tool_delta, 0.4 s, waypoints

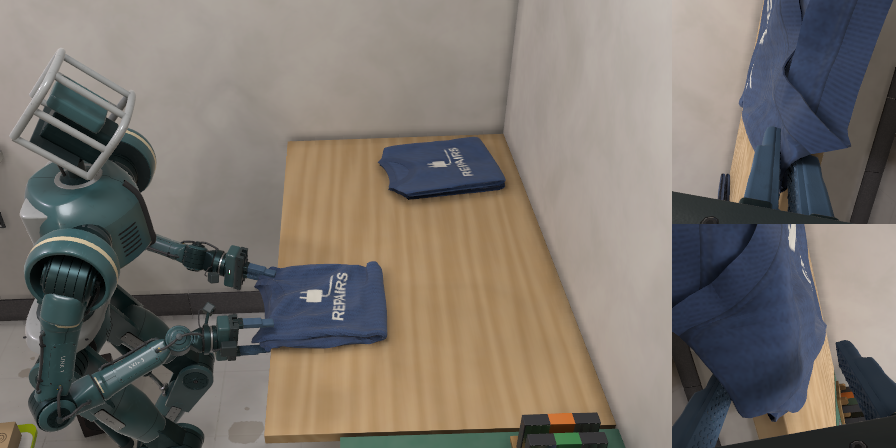R -209 1268 1257, 96 17 21, 18 -98 -1, 78. L -215 1269 1478, 96 17 -20, -18 98 0, 8. Base. Camera 2079, -2 60 80, 100 3 0

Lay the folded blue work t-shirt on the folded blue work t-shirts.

R500500500500500500486 L500500500500500500498 B500500500
